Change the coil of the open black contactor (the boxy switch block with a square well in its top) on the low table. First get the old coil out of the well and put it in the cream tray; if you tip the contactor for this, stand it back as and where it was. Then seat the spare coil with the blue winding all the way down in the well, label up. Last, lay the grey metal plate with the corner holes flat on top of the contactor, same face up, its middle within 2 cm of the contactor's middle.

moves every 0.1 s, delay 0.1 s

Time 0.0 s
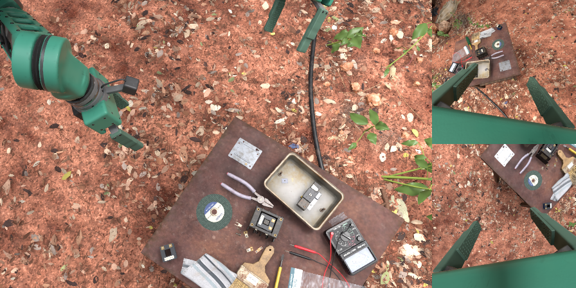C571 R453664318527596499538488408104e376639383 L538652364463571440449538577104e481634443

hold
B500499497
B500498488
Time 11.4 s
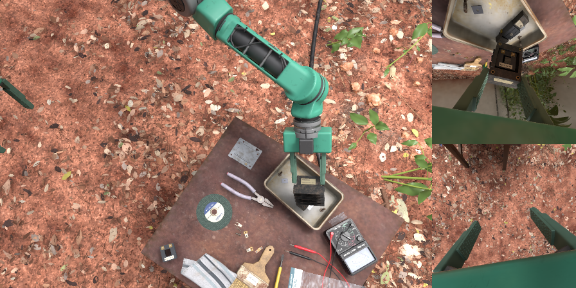C571 R389664317520596481471488405104e372639416 L560704292511561422596472492058e484657406

L508511501491484522500
L505510503485490514500
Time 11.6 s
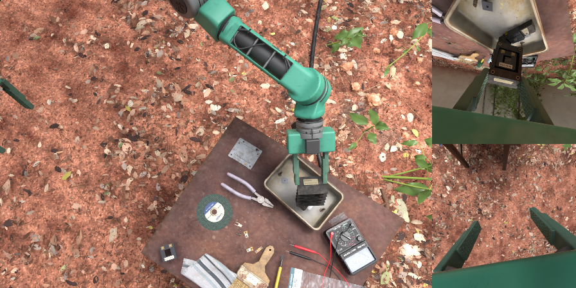C571 R389664317520596481471488405104e372639416 L562707292510559420599490505058e485657405

L502507505481495505500
L500506507482498500500
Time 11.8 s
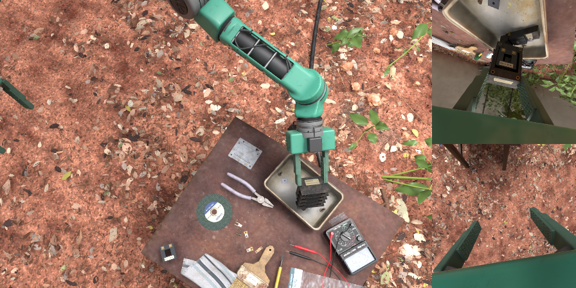C571 R389664317520596481471488405104e372639416 L563708293510551414599499511058e485657405

L500503505485499498500
L501500502491500498500
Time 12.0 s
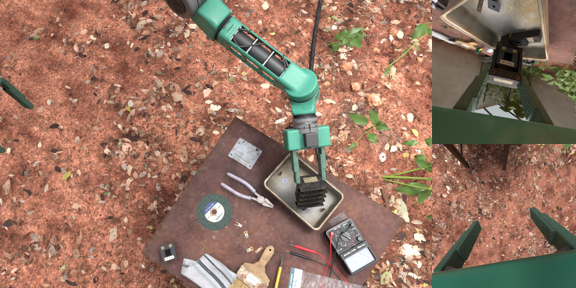C571 R389664317520596481471488405104e372639416 L563710295512540409599500513058e483658406

L501499500496500499500
L501499500498500500500
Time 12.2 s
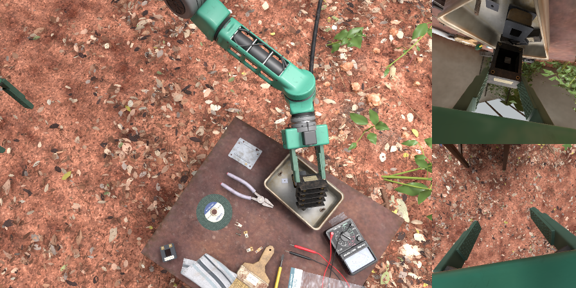C571 R389664317520596481471488405104e372639416 L563710295512535407599499513058e482659407

hold
hold
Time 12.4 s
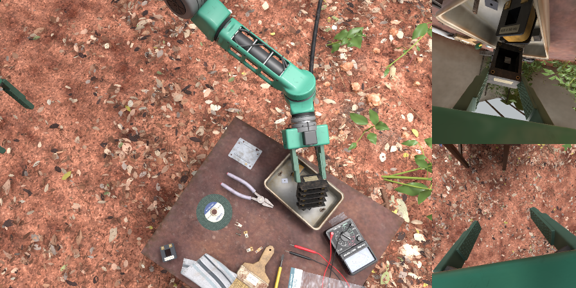C571 R389664317520596481471488405104e372639416 L563710295512534407599500513058e482659407

hold
hold
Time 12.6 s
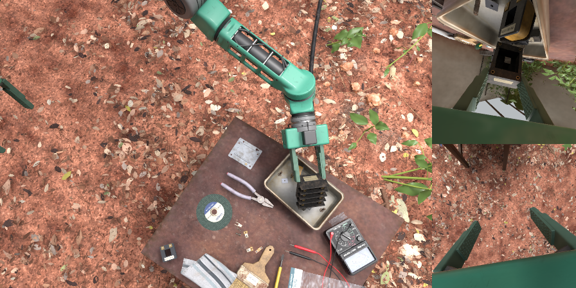C571 R389664317520596481471488405104e372639416 L563710295512534407599500513058e482659407

hold
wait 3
L499496498503502497500
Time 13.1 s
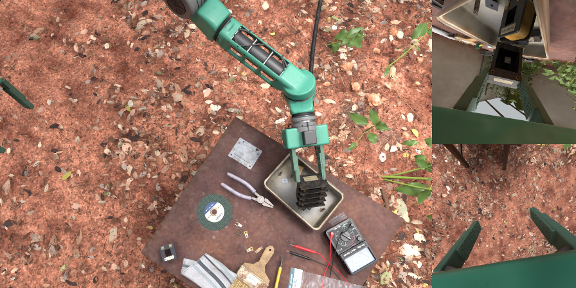C571 R389664317520596481471488405104e372639416 L563710295512534407599500513058e482659407

L498494497507505493500
L496489496513508487500
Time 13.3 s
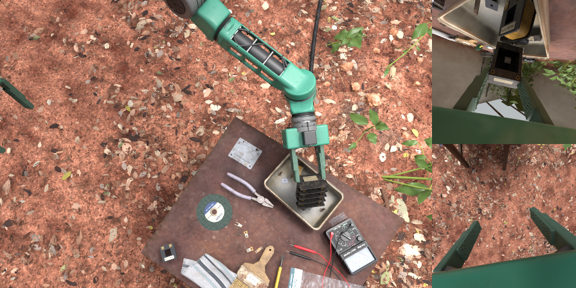C571 R389664317520596481471488405104e372639416 L563709295511537408599497511058e482659407

L494487495517511482500
L493485494519513477500
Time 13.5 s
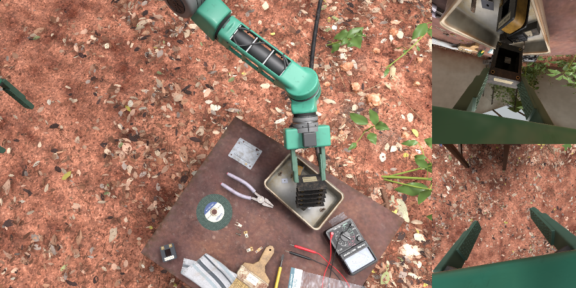C571 R389664317520596481471488405104e372639416 L562707294510545411599485503058e482658407

L492487496518514474500
L491489497514515471500
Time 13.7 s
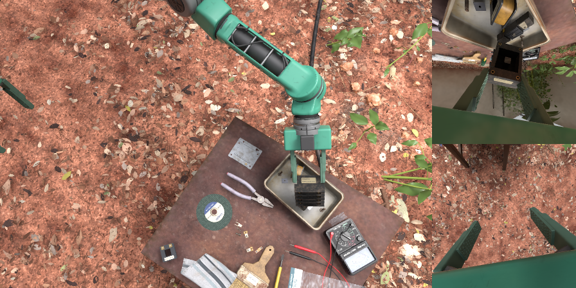C571 R389664317520596481471488405104e372639416 L560704293510556418594469491058e483657407

L490494498511516470500
L488498497509515469500
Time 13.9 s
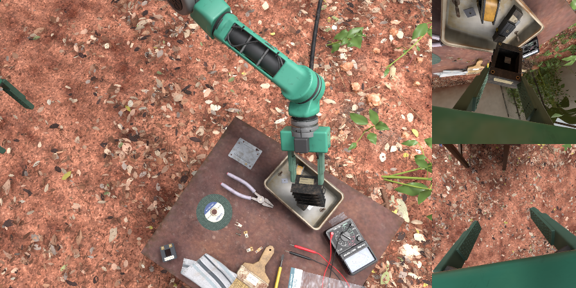C571 R389664317520596481471488405104e372639416 L558703292514561422584451477058e482657408

L487499496509514468500
L486500494510512468500
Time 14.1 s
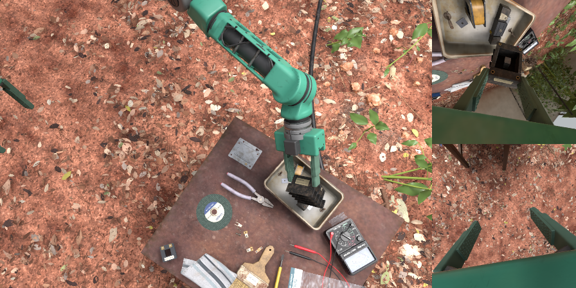C571 R389664317520596481471488405104e372639416 L556702292520562424568436465058e481657410

L485500491512511468500
L484503489514509469500
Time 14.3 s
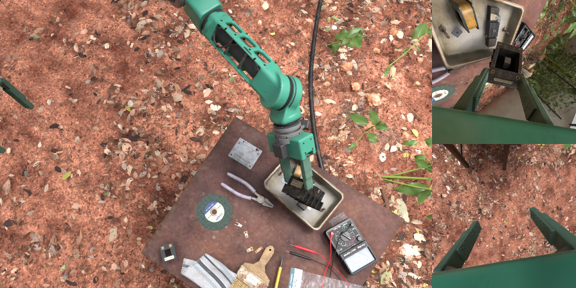C571 R389664317520596481471488405104e372639416 L553703291528563427548425454058e480657413

L484505488516508470500
L483507487518508471500
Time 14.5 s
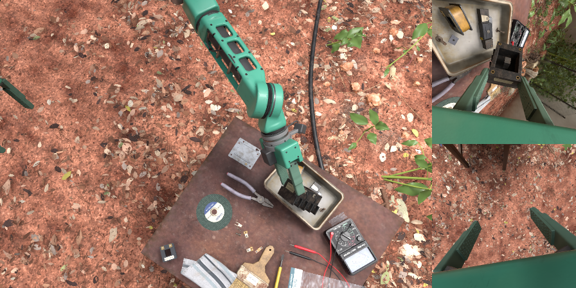C571 R389664317520596481471488405104e372639416 L549704288538563432528422444058e481657415

L483507486521508472500
L482508485523508473500
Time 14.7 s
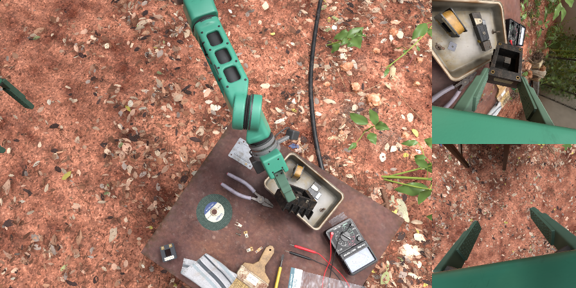C571 R389664317520596481471488405104e372639416 L545705285547563438508427432058e483657414

L481509484524508475500
L480510484525509477500
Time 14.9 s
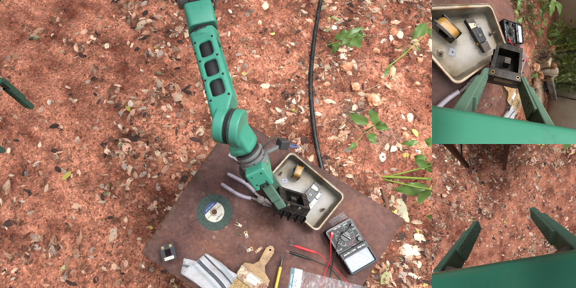C571 R389664317520596481471488405104e372639416 L541707282556563446491440421058e486658410

L479510485527510479500
L479512485528511481500
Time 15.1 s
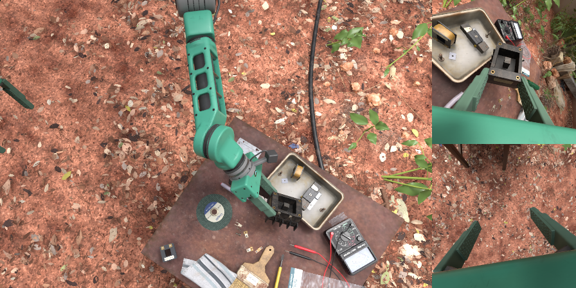C571 R389664317520596481471488405104e372639416 L537710279563562454477458412058e487658403

L479514485527511484500
L484523488521509488500
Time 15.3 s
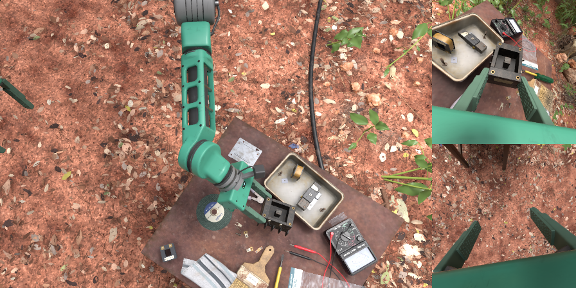C571 R389664317520596481471488405104e372639416 L533712276568562462466480408058e488658396

L490531492513506493500
L495533498506503497500
